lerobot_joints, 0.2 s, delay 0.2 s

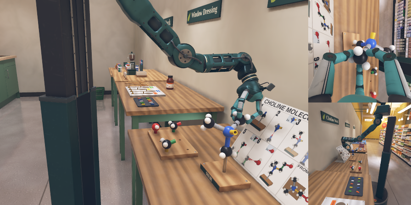R joints -24 39 54 -38 -83 -168, 541 63 220, -29 -58 -76, -95 9 29, 36, tips 0 -25 152, 23 13 152, -24 14 152. Torso joints 812. Base. Camera 365 -790 489, -18 95 -26, 98 19 2
{"j1.pos": -23.8, "j2.pos": 38.6, "j3.pos": 53.7, "j4.pos": -38.5, "j5.pos": -82.9, "j6.pos": -167.7, "grip.pos": 24, "thumb_x.pos": 0.0, "thumb_y.pos": -24.5, "thumb_z.pos": 152.1, "index_x.pos": 23.2, "index_y.pos": 13.4, "index_z.pos": 151.7, "middle_x.pos": -23.9, "middle_y.pos": 13.8, "middle_z.pos": 151.9, "t1.pos": 811.6, "forward.pos": 0.0, "left.pos": 0.0, "turn_left.pos": 0.0}

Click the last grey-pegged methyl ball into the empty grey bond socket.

{"j1.pos": -22.9, "j2.pos": 35.6, "j3.pos": 58.1, "j4.pos": -38.3, "j5.pos": -83.4, "j6.pos": -169.2, "grip.pos": 14, "thumb_x.pos": 0.0, "thumb_y.pos": -13.1, "thumb_z.pos": 147.8, "index_x.pos": 9.1, "index_y.pos": 6.3, "index_z.pos": 145.7, "middle_x.pos": -9.9, "middle_y.pos": 3.8, "middle_z.pos": 145.0, "t1.pos": 811.6, "forward.pos": 0.0, "left.pos": 0.0, "turn_left.pos": 0.0}
